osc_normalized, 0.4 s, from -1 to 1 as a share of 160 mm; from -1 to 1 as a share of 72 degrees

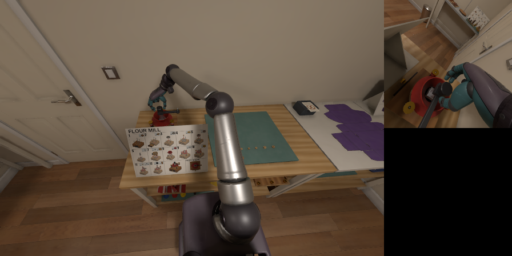R 643 305 235, 0 -1 -100, -12 99 0, 45, tips 15 17 124, 24 77 125, 6 77 125, -10 40 66, -22 40 59. Base. Camera 22 149 758, 65 -5 -76, -8 -100 0

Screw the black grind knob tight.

[-0.001, -0.005, 0.003, 0.006, -0.002, -0.013, 0.26, -0.001, 0.033, 0.000, 0.000, -0.030, 0.000, 0.000, -0.030, 0.000, 0.000, 0.000, 0.000, 0.000, 0.000, 0.000, 0.000, 0.000, 0.000]
